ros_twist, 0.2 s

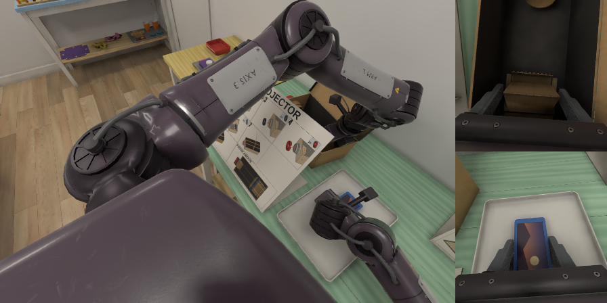R 498 23 780, 72 -6 -69, -8 -100 0, 57. L 621 213 810, 9 32 -94, 96 -26 0, 91. Base. Head 54 54. Camera 99 60 1346, 34 48 -81, 81 -59 0

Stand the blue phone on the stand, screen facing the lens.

right_twist: {linear: {x: 0.004, y: 0.002, z: 0.083}, angular: {x: -0.06, y: -0.03, z: 0.30}}
right_gripper: {position: 0.052}
left_twist: {linear: {x: 0.000, y: -0.001, z: 0.126}, angular: {x: -0.04, y: -0.02, z: 0.00}}
left_gripper: {position: 0.091}
cmd_vel: {linear: {x: 0.000, y: 0.000}, angular: {z: 0.00}}
head: {pan: 0.00, tilt: 0.00}
